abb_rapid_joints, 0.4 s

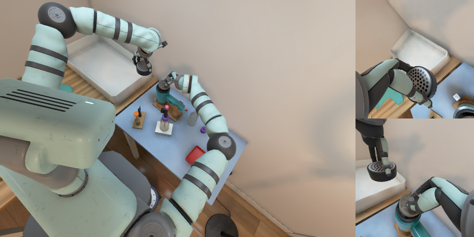R joints 98 26 -80 68 -88 40 -149, 570 150 208, -30 53 -79, 88 48 0, 3, tips 13 28 104, 13 50 105, 5 37 54. L joints 128 57 -123 87 139 -104 165, 548 275 243, 0 -17 -98, 1 -98 17, 75, tips 13 8 104, 17 -81 107, 4 -79 106. Torso joints 229. Base. Camera 128 -180 835, 45 21 -87, 61 -78 13
T_ROB_R: MoveAbsJ [98.0,26.2,-79.8,68.4,-87.7,39.8,-148.8], vmax, fine, tool0;
T_ROB_R: g_MoveTo 2.8;
T_ROB_R: Set_thumb [13.1,28.3,104.0];
T_ROB_R: Set_index [13.1,50.4,105.1];
T_ROB_R: Set_middle [5.4,37.0,54.4];
T_ROB_L: MoveAbsJ [128.2,56.7,-123.4,87.3,139.1,-103.9,165.0], vmax, fine, tool0;
T_ROB_L: g_MoveTo 75.0;
T_ROB_L: Set_thumb [12.7,7.9,104.1];
T_ROB_L: Set_index [17.2,-80.9,106.7];
T_ROB_L: Set_middle [3.7,-78.5,105.7];
Set_torso [228.8];
Set_base [0.0,0.0,0.0];

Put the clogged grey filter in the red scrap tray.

T_ROB_R: MoveAbsJ [98.0,34.6,-77.3,70.6,-84.7,44.4,-154.5], vmax, fine, tool0;
T_ROB_R: g_MoveTo 0.0;
T_ROB_R: Set_thumb [14.7,40.4,100.0];
T_ROB_R: Set_index [14.9,39.0,100.9];
T_ROB_R: Set_middle [5.4,37.5,53.4];
T_ROB_L: g_MoveTo 60.4;
T_ROB_L: Set_thumb [12.7,-22.1,107.1];
T_ROB_L: Set_index [16.3,-67.4,108.7];
T_ROB_L: Set_middle [4.8,-67.3,105.4];
Set_base [0.1,0.0,0.0];
